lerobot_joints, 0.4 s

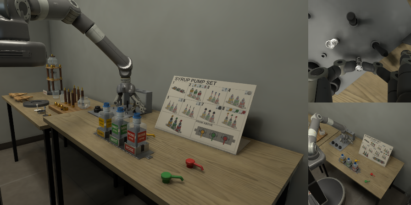R joints -54 76 -42 86 52 50 8, 609 238 32, 4 -2 -100, 80 -60 4, 10, tips 0 -19 157, 30 108 170, 0 14 159, -30 107 170. Torso joints 923. Base. Camera 88 -882 381, 52 82 -23, 85 -53 3
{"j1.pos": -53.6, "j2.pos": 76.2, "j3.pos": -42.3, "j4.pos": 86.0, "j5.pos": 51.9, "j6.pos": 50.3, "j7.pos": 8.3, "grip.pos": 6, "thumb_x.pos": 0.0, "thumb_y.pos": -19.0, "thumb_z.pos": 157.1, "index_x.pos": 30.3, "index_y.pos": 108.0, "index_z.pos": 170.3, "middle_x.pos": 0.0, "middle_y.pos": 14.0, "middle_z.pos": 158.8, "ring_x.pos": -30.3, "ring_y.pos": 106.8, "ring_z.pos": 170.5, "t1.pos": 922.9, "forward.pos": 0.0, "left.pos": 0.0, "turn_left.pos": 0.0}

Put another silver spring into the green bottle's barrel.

{"j1.pos": -54.7, "j2.pos": 72.1, "j3.pos": -43.8, "j4.pos": 91.1, "j5.pos": 49.9, "j6.pos": 51.2, "j7.pos": 6.6, "grip.pos": 0, "thumb_x.pos": 0.0, "thumb_y.pos": -9.9, "thumb_z.pos": 152.5, "index_x.pos": 30.3, "index_y.pos": 108.6, "index_z.pos": 170.1, "middle_x.pos": 0.0, "middle_y.pos": -1.2, "middle_z.pos": 150.8, "ring_x.pos": -30.3, "ring_y.pos": 98.7, "ring_z.pos": 174.7, "t1.pos": 923.4, "forward.pos": 0.0, "left.pos": 0.0, "turn_left.pos": 0.0}
